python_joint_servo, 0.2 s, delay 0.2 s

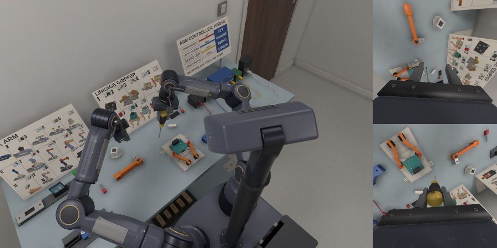R joints 28 57 92 81 110 -97 -103, 524 -113 230, 16 20 -97, 39 89 25, 33. L joints 24 63 100 82 96 -96 135, 550 77 255, 34 -27 -90, 91 -16 39, 55. Torso joints 498. Base. Camera -112 228 1007, 52 -39 -76, -66 -75 -6
right.servo_j([0.482, 0.995, 1.599, 1.417, 1.923, -1.701, -1.801])
right.gripper.move(0.033)
left.servo_j([0.420, 1.104, 1.749, 1.434, 1.682, -1.676, 2.348])
left.gripper.move(0.055)
torso.move(0.498)
base.move(0.000, 0.000, 0.000)

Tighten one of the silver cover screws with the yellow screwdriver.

right.servo_j([0.458, 0.874, 1.412, 1.379, 2.057, -1.801, -2.394])
right.gripper.move(0.000)
